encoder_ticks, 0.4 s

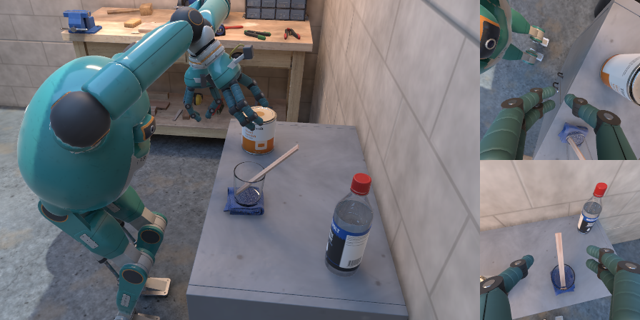R joints 152 85 -85 116 -91 91 -19, 520 -236 282, 66 -11 -74, -16 -99 0, 80, tips 0 -49 146, 12 48 147, -12 48 147. L joints 147 43 -80 106 -56 87 115, 350 -36 155, -1 -1 -100, 94 35 -1, 13, tips 0 16 146, 12 -15 146, -12 -15 147. Torso joints 391. Camera 554 -989 683, -8 81 -58, 99 10 1
3779,3009,1081,3366,1017,3087,1831,80,0,-49,146,12,48,147,-12,48,147,3718,2539,1135,3254,1416,3036,3351,13,0,16,146,12,-15,146,-12,-15,147,391

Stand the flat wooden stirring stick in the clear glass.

3785,3002,1087,3344,1041,3102,1817,81,0,-49,146,12,48,147,-12,48,147,3718,2539,1135,3253,1416,3036,3351,14,0,16,146,12,-15,146,-12,-15,147,391
